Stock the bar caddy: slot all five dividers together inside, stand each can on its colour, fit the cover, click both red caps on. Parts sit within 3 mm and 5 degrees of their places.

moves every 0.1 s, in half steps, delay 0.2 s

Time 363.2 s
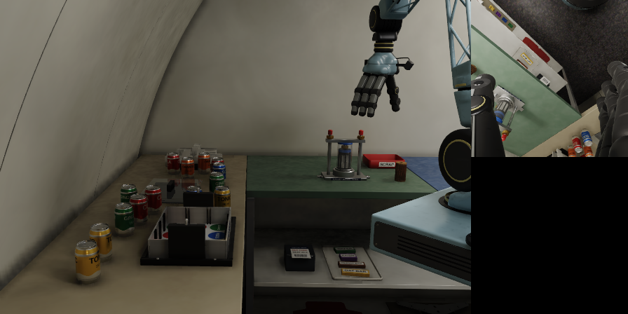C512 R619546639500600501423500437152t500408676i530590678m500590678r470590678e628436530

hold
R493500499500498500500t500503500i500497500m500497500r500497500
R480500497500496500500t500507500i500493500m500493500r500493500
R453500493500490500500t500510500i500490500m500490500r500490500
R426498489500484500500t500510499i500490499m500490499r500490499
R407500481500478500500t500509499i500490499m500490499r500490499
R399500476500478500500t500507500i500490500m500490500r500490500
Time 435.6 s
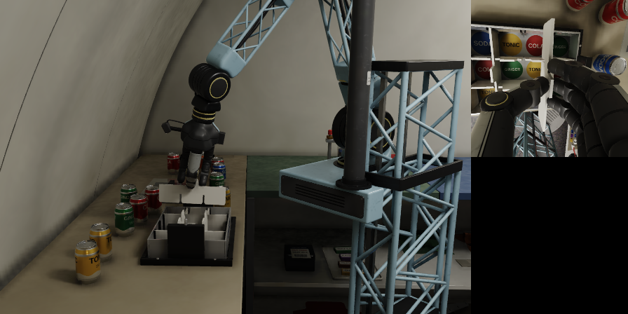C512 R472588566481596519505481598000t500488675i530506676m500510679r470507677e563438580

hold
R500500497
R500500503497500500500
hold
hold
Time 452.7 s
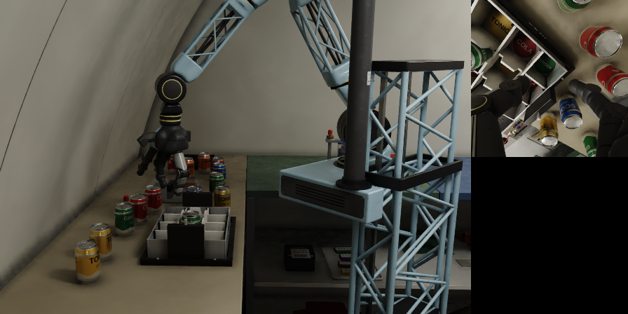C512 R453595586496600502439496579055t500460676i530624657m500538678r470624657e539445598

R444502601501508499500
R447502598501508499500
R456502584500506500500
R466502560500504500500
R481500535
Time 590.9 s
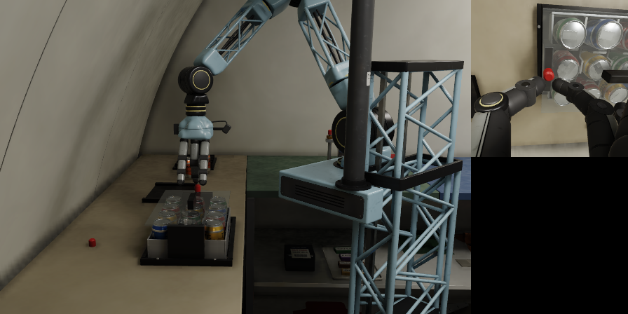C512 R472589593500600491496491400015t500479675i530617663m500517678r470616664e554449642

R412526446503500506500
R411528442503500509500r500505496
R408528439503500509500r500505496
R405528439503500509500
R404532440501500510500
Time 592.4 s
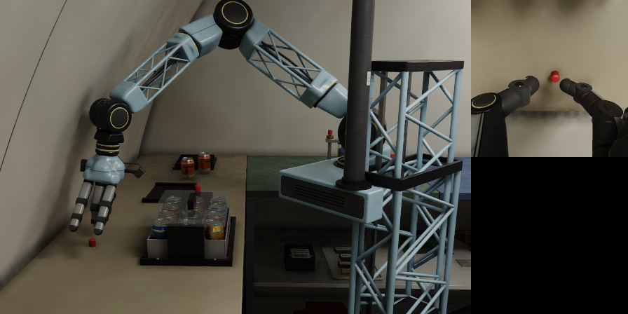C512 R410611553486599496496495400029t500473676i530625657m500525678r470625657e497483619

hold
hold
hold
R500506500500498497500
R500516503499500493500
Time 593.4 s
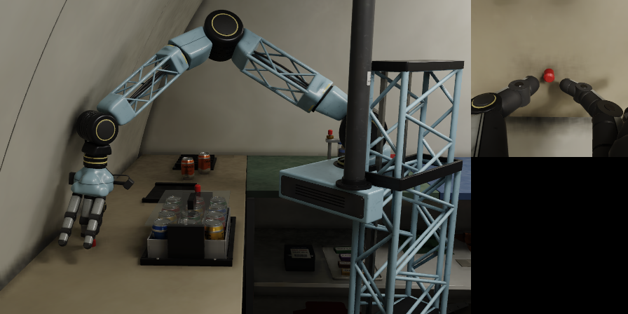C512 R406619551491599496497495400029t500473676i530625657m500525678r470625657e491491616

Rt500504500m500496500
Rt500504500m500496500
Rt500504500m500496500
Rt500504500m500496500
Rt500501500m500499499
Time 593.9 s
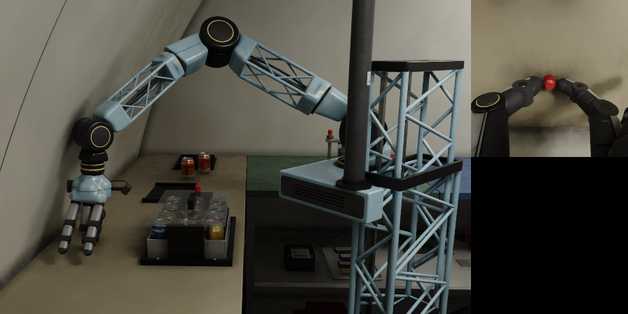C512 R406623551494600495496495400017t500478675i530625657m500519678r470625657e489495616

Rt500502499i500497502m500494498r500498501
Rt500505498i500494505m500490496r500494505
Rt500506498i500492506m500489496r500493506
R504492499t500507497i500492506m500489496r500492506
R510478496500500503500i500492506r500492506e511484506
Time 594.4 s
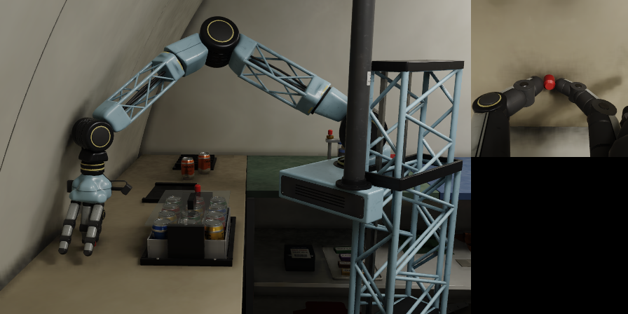C512 R406623551494600495496495400014t500480675i530622659m500517678r470622659e489495616

R530458488498500504500i500492505r500492506
R558442477498500504500t500507498i500492505r500492505
R581434469i500492505r500492505
R593434464497500497500i500494504r500492505
R596436464497500494500i500494504r500492505
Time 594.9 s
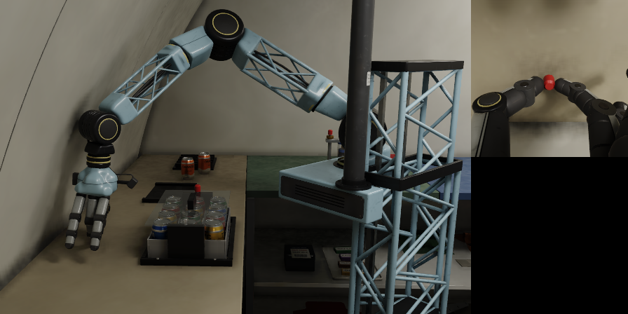C512 R411616549492600495496495400013t500480675i530609668m500517677r470610668e494488617

R594436465i500493504r500492504
R596436461499500496500i500493504r500496502
R597438462497500497500i500493503r500497501e559440498
R601448461r500497501e560444496
R607462458497500497500e558448489
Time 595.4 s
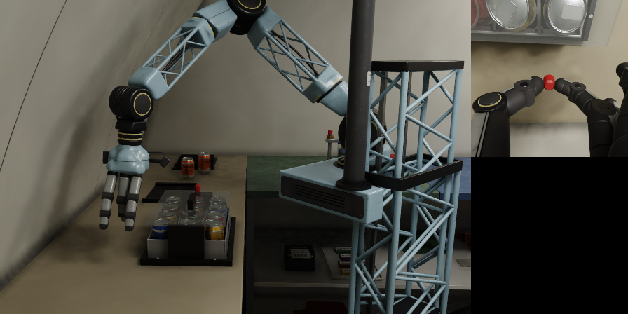C512 R435599539493600493497493400013t500480675i530599674m500517677r470598675e508469615

R610476456497500497500e556454483
R607484458e551458481
R593492464499500499500
R567502475497500500500
R539508485
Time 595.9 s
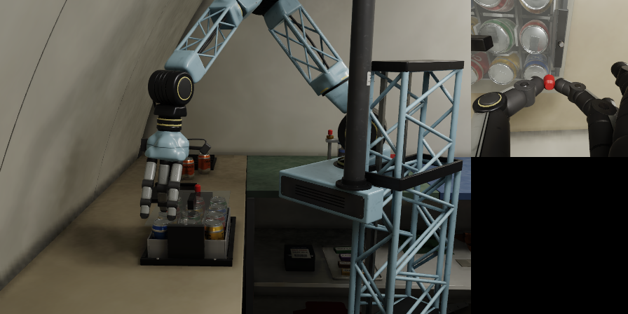C512 R461590529493599491496491400013t500480675i530594676m500517677r470595676e524456611

hold
hold
hold
R500500500
R501500499
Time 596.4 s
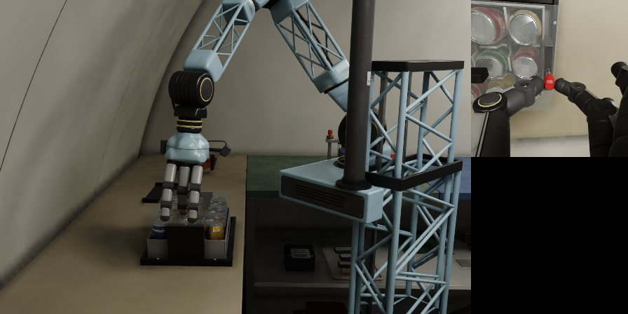C512 R471591525493599490496490401013t500480675i530594676m500517677r470595676e528453609

R501504499504500499500
R501510499508500500500
R503516497508500500500
R503520497507500502500
R500520500
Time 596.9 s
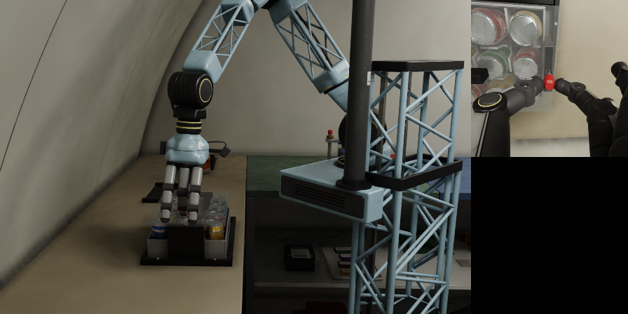C512 R471592525494600493496493400013t500480675i530594676m500517677r470595676e526453607

R500518500t500505498m500492497
Rt500502499m500497499
Rt500499500m500501500
hold
Rt500499500m500501500
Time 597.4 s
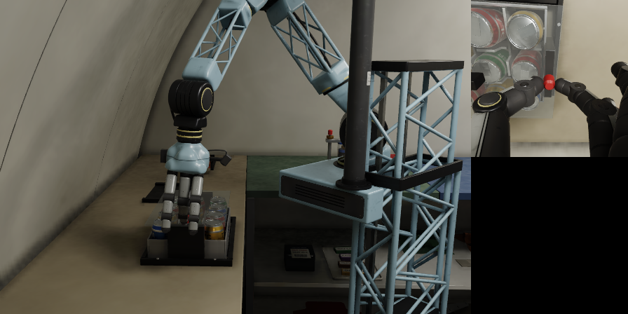C512 R471596525493600496496496400014t500480675i530594676m500517678r470595676e524455604

Rt500499500
Rt500497500i500502499m500503500r500502499
hold
Ri500508496r500508496
R500494500i500515492r500517490
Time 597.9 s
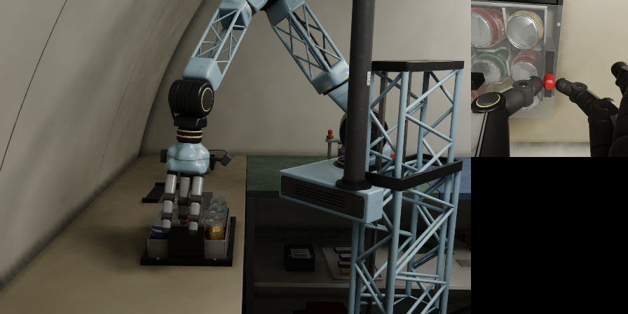C512 R471596525493600496496496400018t500478676i530594676m500519678r470595676e524455604

R500484500i500522487m500501500r500520488
R501480501499500496500i500518489r500518488
R500482503496500493500i500513490m500501500r500512491
R498488504493500490500t500503500i500508493m500497500r500507494
R500492503493500493500t500504500m500495500r500504496
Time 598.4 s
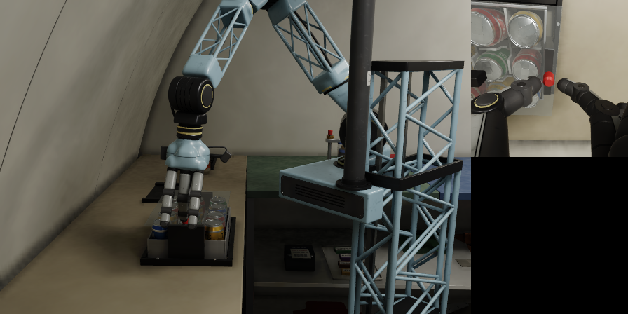C512 R471594525494600496497496400023t500476676i530617663m500522678r470617663e525454605

R503496503494500494500t500504500
R501500501t500504500m500495500
Rt500504500i500504496m500495500
Rt500504500m500495500
Rt500504500m500495500
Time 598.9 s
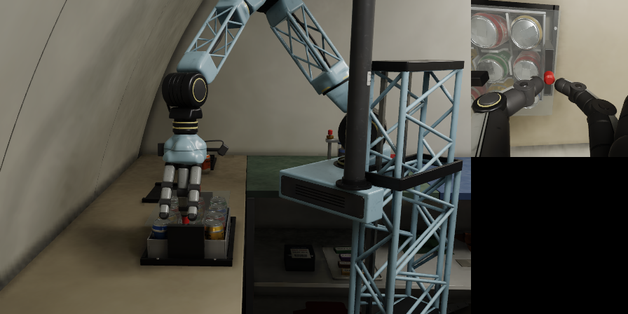C512 R471592525499600491496491400014t500480675i530621661m500517678r470624657e524456610

Rt500504500m500495500
Rt500504500m500495500
Rt500504500m500496500
Rt500504500m500497500
Rt500504500m500499500
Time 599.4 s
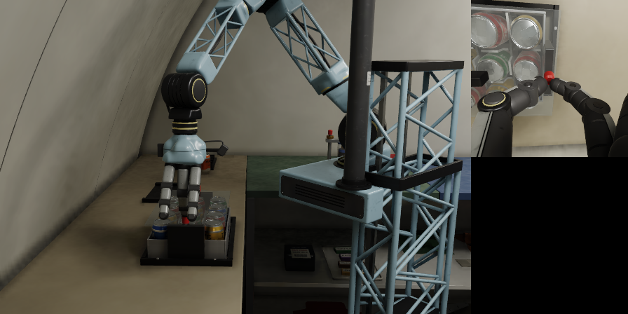C512 R471592525499600491496491400000t500486675i530620661m500509678r470625657e524456610

Rt500501500m500497499r500500501
Rt500502499i500502498m500493498r500496504
Rt500502499i500500499r500494505
Ri500499501r500493506
R501504501m500494497r500493505
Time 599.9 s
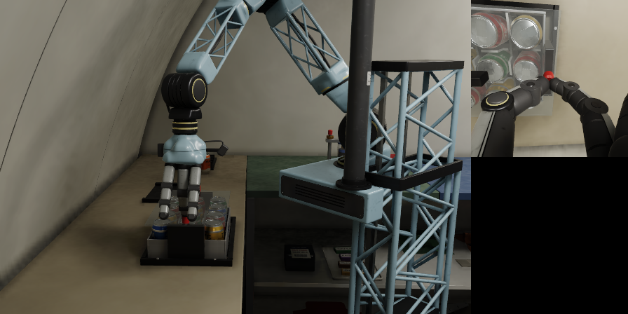C512 R471592525499600491496491400000t500488676i530619662m500508679r470624658e524456610

R501508501i500501499r500493505
R501512501r500494504
R500516503r500496503
R500520503t500504498i500498502m500490496
R500520503i500496503r500497502
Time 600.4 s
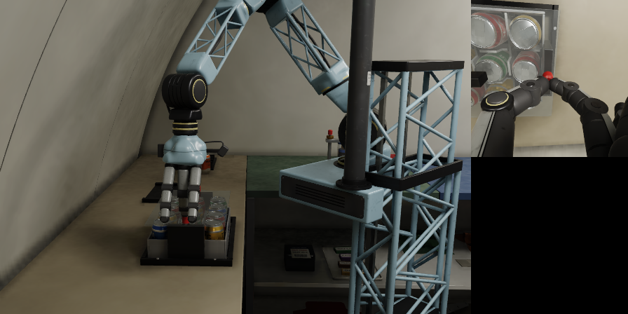C512 R471593525499600491496491400000t500488676i530617664m500509678r470613666e523456610

R500520503r500497502
hold
R500520503i500498501r500498501
hold
Ri500498501
R500518503i500498501m500490497
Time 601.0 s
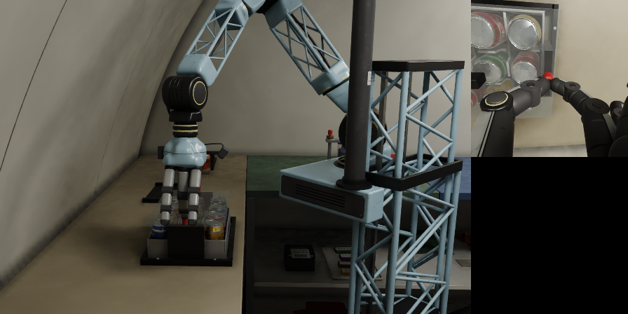C512 R471594525499600491496491401000t500489675i530611667m500510678r470607669e523456610

R500508503t500497500i500502499m500497498r500505497
R500490503t500486501i500509493m500511500r500512492
R500460503t500483501i500513490m500520500r500516489
R501426501t500481501i500511491m500520500r500512491
R503408500m500512500
R501410499t500493500e542476515
R499432499e528484512
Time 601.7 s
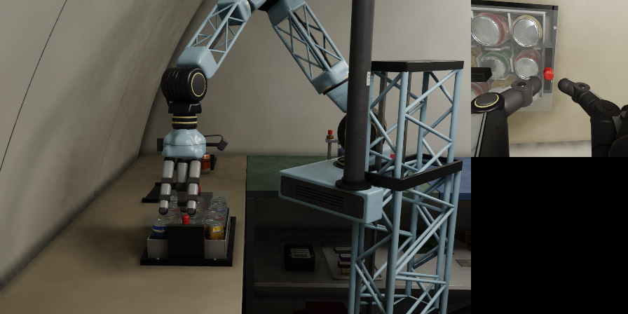C512 R471586526499600491496491400028t500474676i530622659m500526678r470623659e527453611

R499454501
R500478500
hold
hold
hold
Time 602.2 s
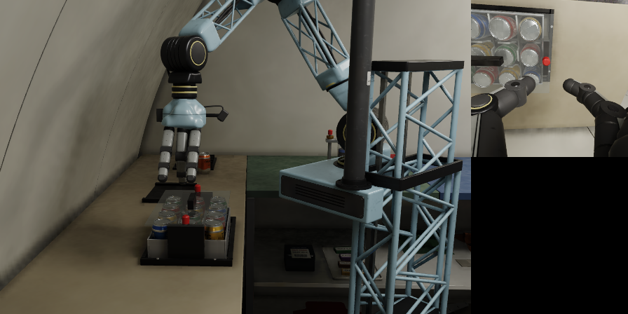C512 R471571525499600491496491400040t500467676i530624657m500530678r470625657e535449613

R500500500
hold
hold
hold
hold
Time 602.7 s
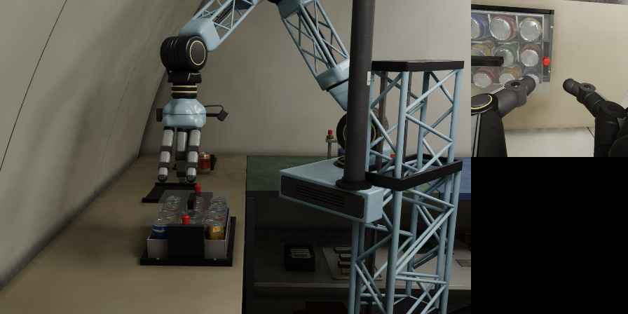C512 R471571525499600491496491400040t500467676i530624657m500530678r470625657e535449613

hold
hold
hold
hold
hold
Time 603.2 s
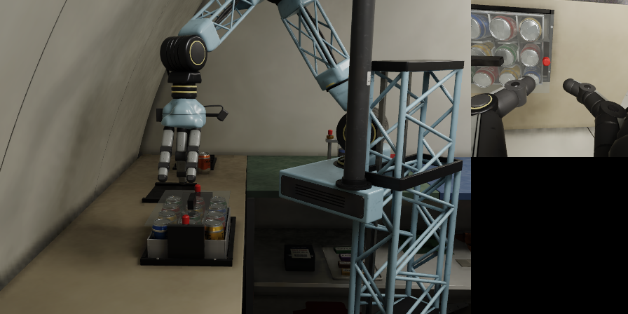C512 R471571525499600491496491400040t500467676i530624657m500530678r470625657e535449613

done
